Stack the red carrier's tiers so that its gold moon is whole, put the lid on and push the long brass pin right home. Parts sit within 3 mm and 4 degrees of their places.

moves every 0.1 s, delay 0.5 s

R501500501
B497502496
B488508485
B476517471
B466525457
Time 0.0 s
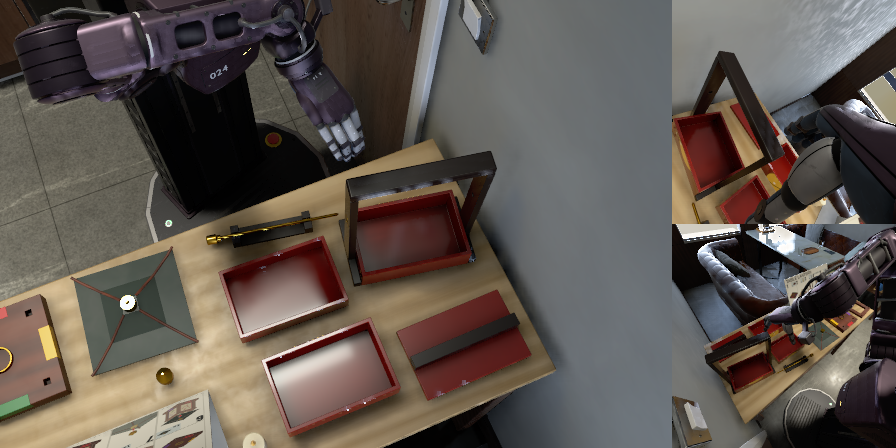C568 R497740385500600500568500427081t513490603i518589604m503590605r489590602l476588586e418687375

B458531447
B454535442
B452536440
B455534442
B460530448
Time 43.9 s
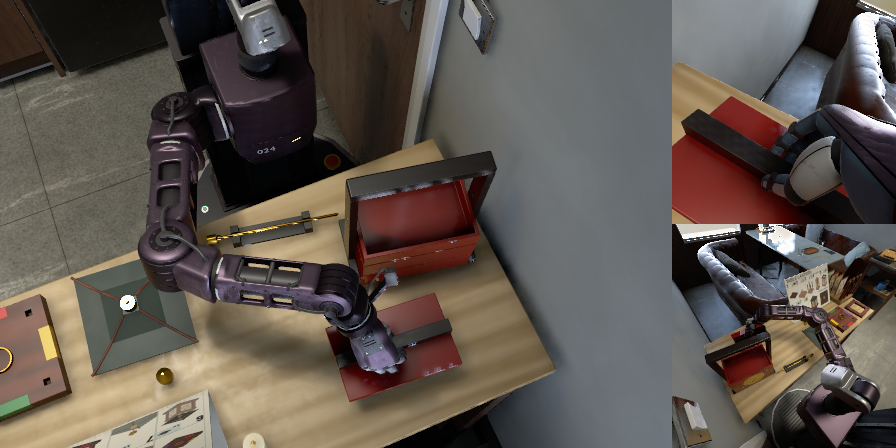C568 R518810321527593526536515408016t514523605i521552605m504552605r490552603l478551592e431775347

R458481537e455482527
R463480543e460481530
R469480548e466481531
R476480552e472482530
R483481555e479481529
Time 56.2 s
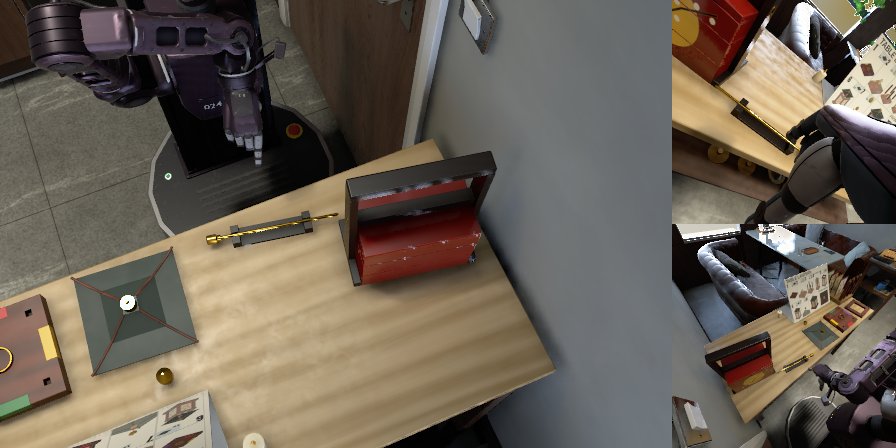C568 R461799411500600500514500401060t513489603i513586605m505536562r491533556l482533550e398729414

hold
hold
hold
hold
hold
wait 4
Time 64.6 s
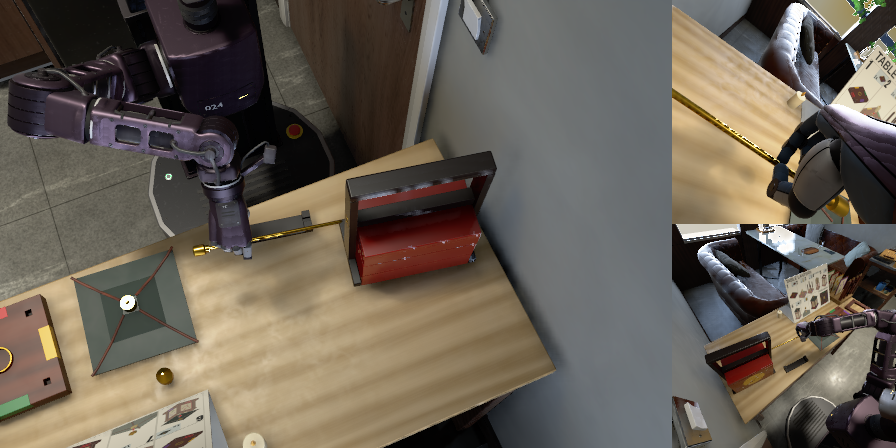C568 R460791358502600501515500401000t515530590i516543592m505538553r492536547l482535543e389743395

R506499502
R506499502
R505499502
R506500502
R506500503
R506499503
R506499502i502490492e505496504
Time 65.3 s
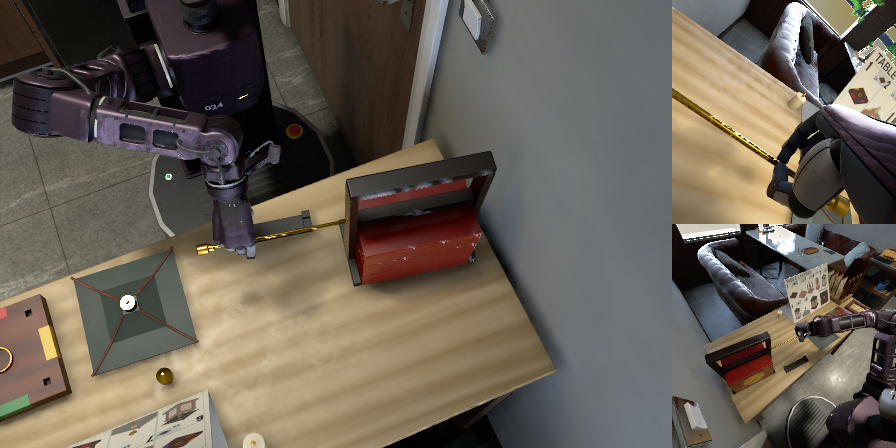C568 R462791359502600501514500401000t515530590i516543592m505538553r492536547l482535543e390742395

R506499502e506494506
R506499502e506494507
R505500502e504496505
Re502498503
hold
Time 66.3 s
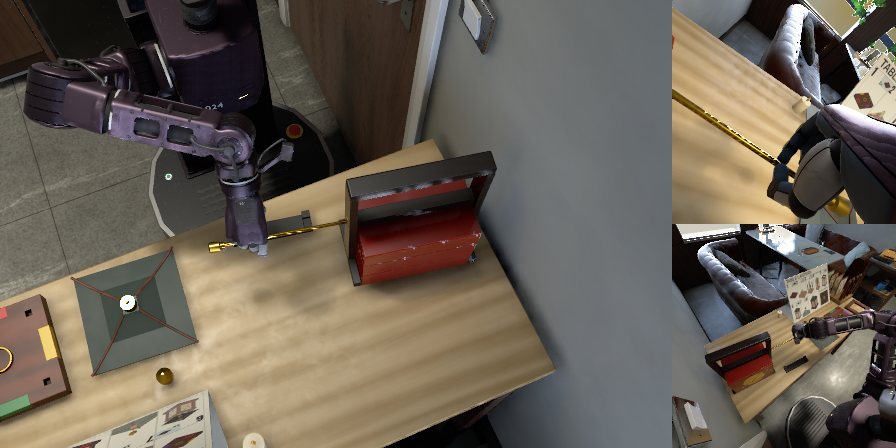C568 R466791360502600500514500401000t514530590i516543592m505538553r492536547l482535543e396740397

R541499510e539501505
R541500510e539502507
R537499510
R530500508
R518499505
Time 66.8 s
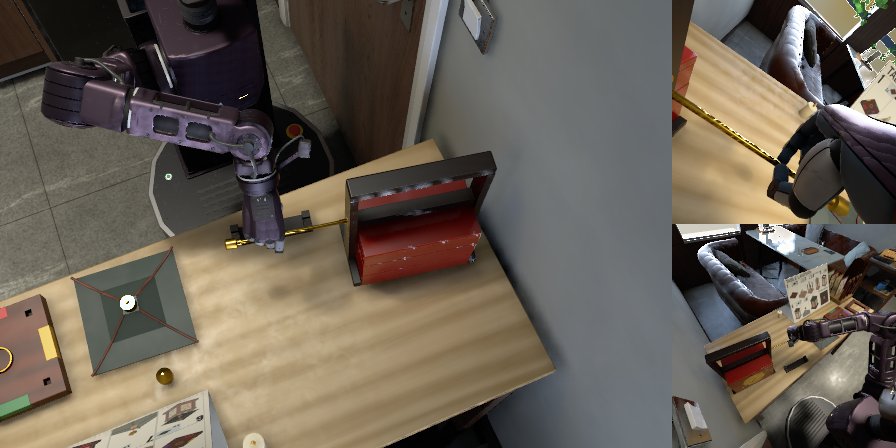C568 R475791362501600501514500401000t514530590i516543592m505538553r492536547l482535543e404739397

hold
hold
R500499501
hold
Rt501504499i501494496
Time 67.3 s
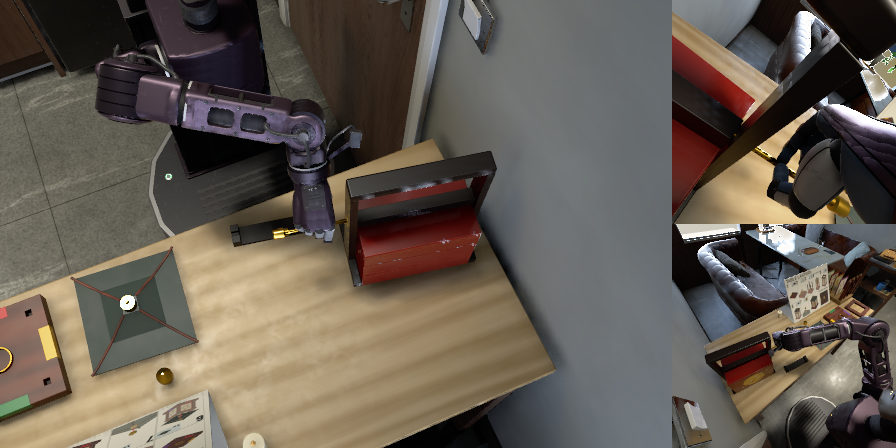C568 R493791366501600501514500401000t514530590i516543592m505538552r492536547l482535543e422741400

Rt501500500i500499500
Rt500498500i500502500
Rt500496500i500504500
Rt499491501i498513500m500500502r500500501l500500501
Rt500495500i499511500m500499506r500499504l500500503
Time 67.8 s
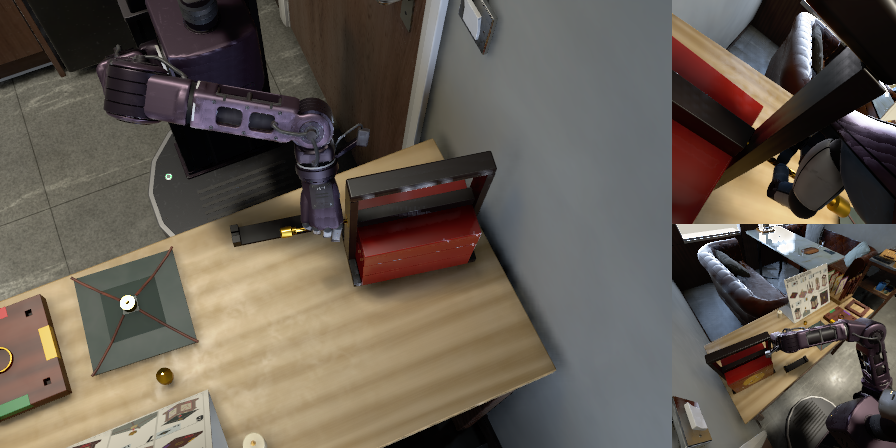C568 R495791366502600500514500401000t514530590i516543592m505538552r492536547l482535543e423742400

Rt500499500m500499507r500499503l500499503
Rm500499506r500498505l501498505
R500499501m500500504r500500503l501498503
R500497501m500500503r500500503
R497491500r500500502l500500501
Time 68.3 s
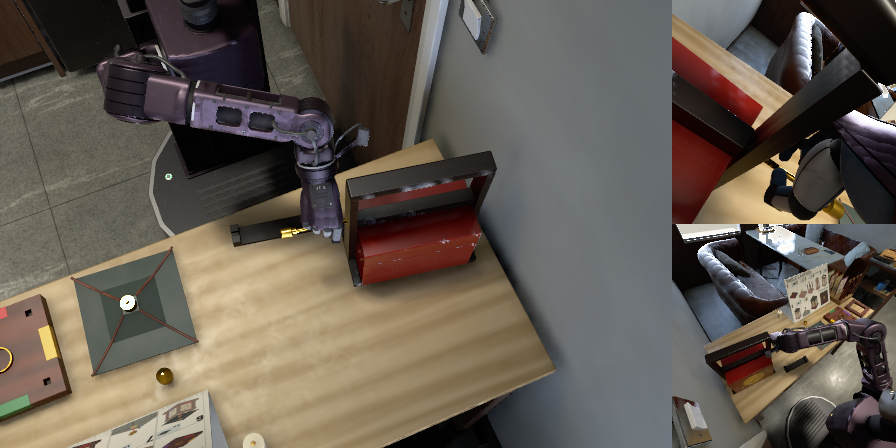C568 R495791366502600500514500401008t514523590i515551592m505537553r492536548l481535543e423742400

R492483500500499499500l500500502
R478483499500498497500
R459492498500497496500r500500501e451491496
R445501498501495495500e436493494
R441504498501495495500e431500494
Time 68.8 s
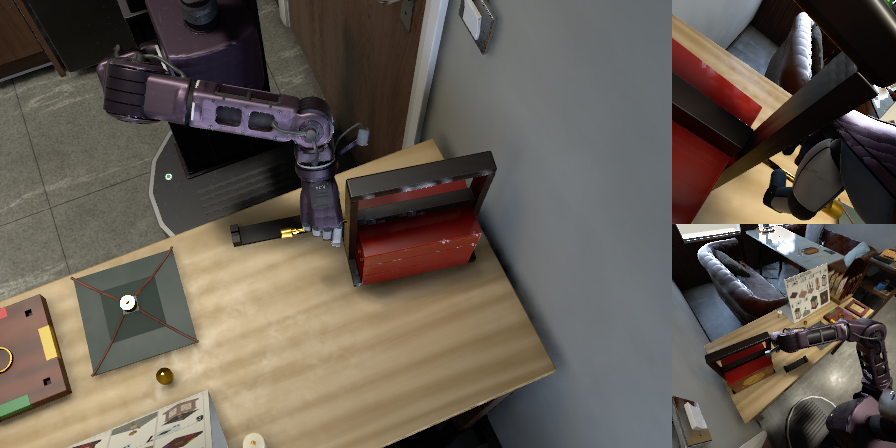C568 R495790366502600500514500401009t514524590i515555592m505536562r492534553l482533548e423742400

R455509499501496496500e446505494
R480518501e475506495
R504519503501499500500
R518511505
R528503507
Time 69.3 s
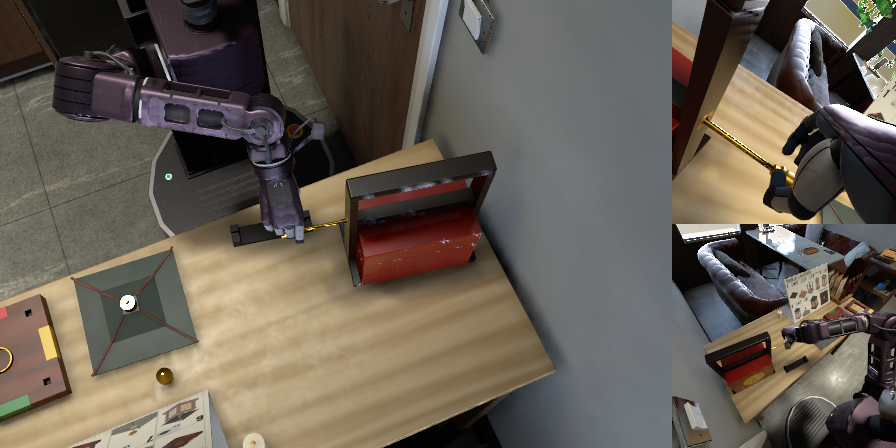C568 R478786365508600501519500402009t514524590i515555592m505536562r492534555l482533550e406738399

R537500510
R541500511
R539500510i499499500e537499506
R531499508
R522499506
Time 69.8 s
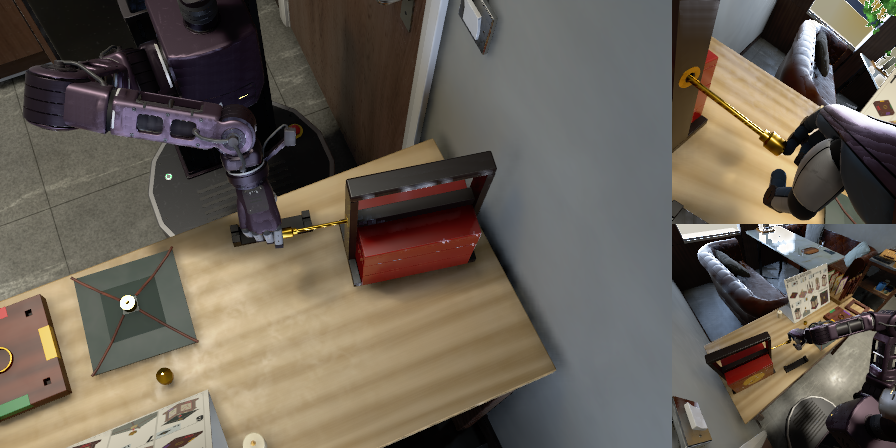C568 R473792366511599502522500402009t514524590i515555592m505536562r492534555l482533550e395740397

R513500504
R507500502
R497499500
R482497497
R468492500
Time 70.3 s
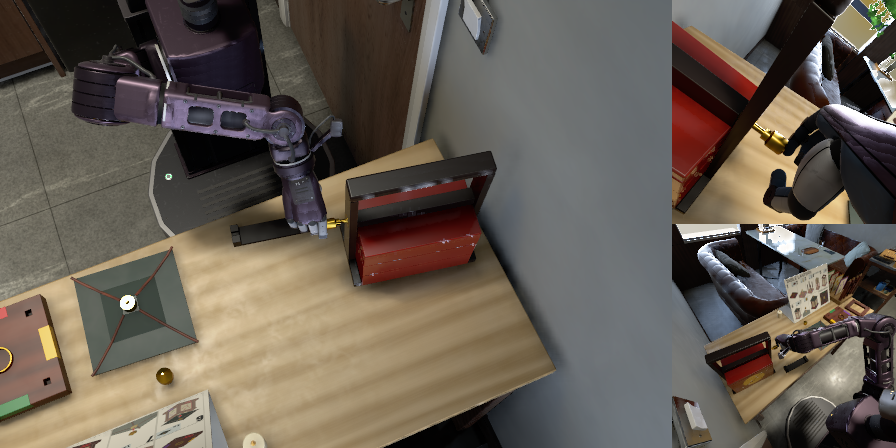C568 R491792370510599503522500402009t514524590i514555592m505536562r492534555l482533550e412740398

R458485508e458490507
R455478519
R456474526
R462476526
R470481522500500501500
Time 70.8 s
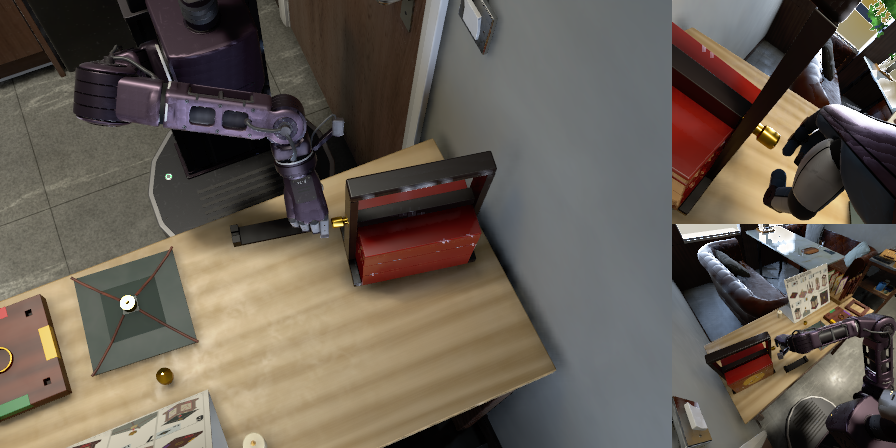C568 R489791370511599503522500402009t514524590i514555592m505536562r492534555l482533550e413740398

R481487514
R491493507
hold
hold
hold
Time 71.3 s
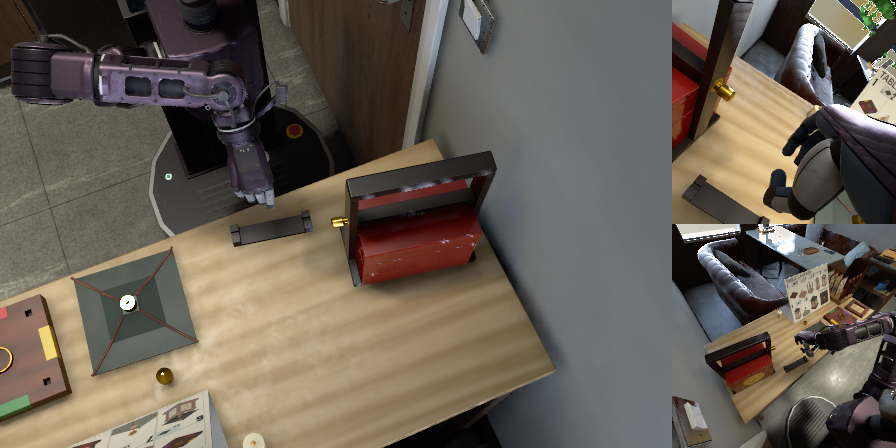C568 R468781379511599502522499402009t514524590i514555592m505536562r492534555l482533550e391736404

hold
hold
hold
hold
hold
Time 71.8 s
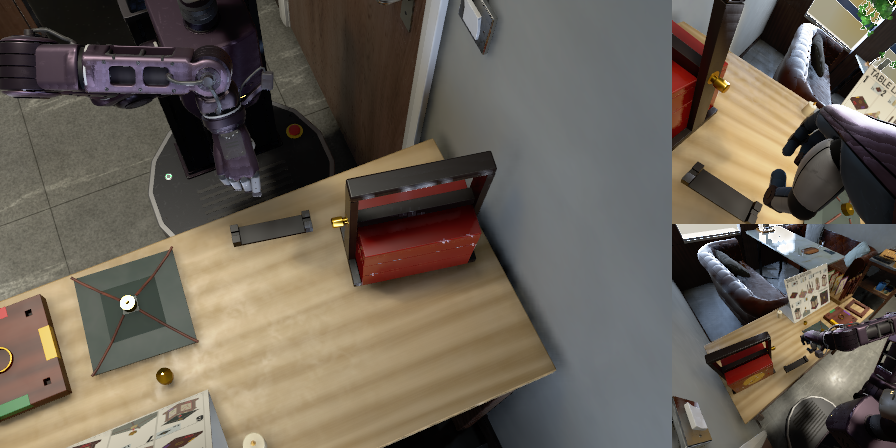C568 R464778382511599502522500402009t514524590i514555592m505536562r492534555l482533550e386735406

hold
hold
hold
hold
hold
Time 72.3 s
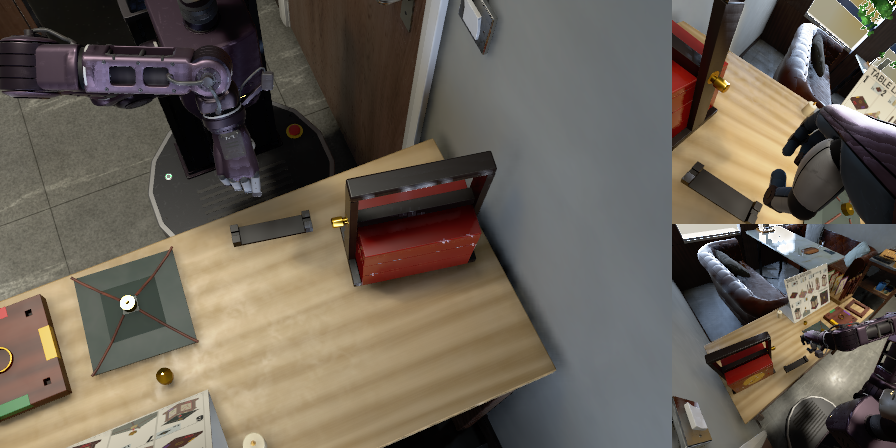C568 R464778382511599502522500402009t514524590i514555592m505536562r492534555l482533550e386735406

done
